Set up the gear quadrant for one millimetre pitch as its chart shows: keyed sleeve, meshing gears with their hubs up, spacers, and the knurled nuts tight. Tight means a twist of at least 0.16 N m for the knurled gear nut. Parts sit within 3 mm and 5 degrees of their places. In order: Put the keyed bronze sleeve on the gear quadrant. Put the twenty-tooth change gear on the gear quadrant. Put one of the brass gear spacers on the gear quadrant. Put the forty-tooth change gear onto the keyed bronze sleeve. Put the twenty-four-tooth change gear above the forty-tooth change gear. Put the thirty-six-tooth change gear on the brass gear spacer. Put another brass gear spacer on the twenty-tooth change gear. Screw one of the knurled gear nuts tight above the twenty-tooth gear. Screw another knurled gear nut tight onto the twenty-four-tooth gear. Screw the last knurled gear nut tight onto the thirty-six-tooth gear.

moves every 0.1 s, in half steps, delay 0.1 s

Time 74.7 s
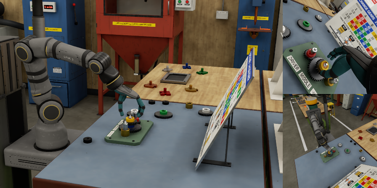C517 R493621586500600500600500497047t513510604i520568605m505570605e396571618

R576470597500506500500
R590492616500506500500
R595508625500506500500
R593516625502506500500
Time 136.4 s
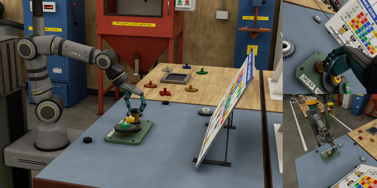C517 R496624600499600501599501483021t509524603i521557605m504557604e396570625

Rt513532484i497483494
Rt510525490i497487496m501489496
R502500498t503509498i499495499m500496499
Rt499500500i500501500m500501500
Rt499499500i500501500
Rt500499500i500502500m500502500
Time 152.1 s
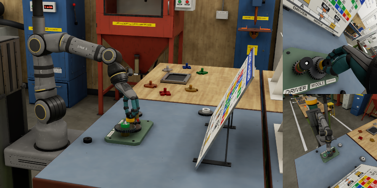C517 R492622586499600502550502414023t512522604i520558605m505558605e405569636

R502500498494660499500t502512497i499491498m500493498
R502500498496660501500t501505499i500496499m500497499
R500500498496654501500t500499500i500501500m500501500
R500500498497582504500i500502500m500502500
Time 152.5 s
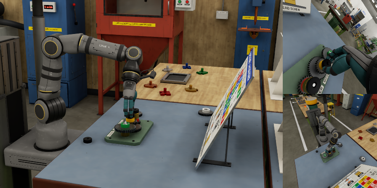C517 R492622586501600501467501406023t512522604i521557605m505558605e421569625

R500500498497488504500t501499500i500503500m500502500
R498500500500408502500t501498500i500503500m500502500
R498500500500366502500t500497500i500503500m500503500
R498498500500350502500t500497500
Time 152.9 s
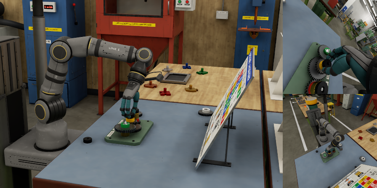C517 R492623586500600500452500412028t513520604i521560605m505560605e425570622

R498498500500344502500t500498500m500501500
R498498498500344500500
R498496498498346498500
R501494496499350496500
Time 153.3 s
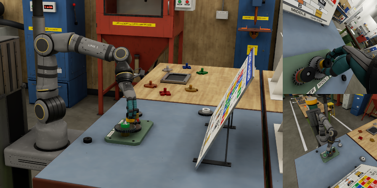C517 R492623586498600502533502406033t512517604i521562605m505562605e408569635

R501494494499354496500
R503496494501354496500
R503498494501352496500
R503498494501350496500
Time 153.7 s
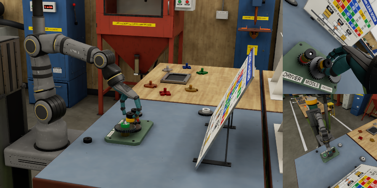C517 R492623586497600500591503459033t512517604i521562605m505562605e400569633

R505496497501346494500
R505496497503342494500
R506496499503340496500
R504498499505340497500t500505500i499495500m500495500
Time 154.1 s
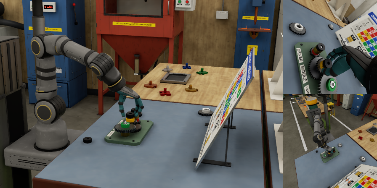C517 R492623586498600499592503539033t512517604i521562605m505562605e412568624

R504498501504340499500
R502500500504362501500t500505500i500495500m500495500
R500500500504408501500t500505499i500498499m500497499
R500500500504452501500t501521493i499491497m500491496
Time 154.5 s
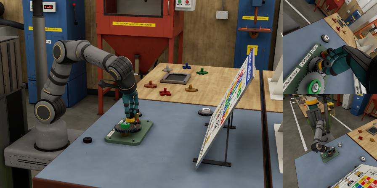C517 R492622585500600498531502595026t513520605i520558605m505558606e433574617

Rt503532486i498485495m499486493
hold
Rt503530487i498484495m500486494
Rt502528489i498485496m500487495
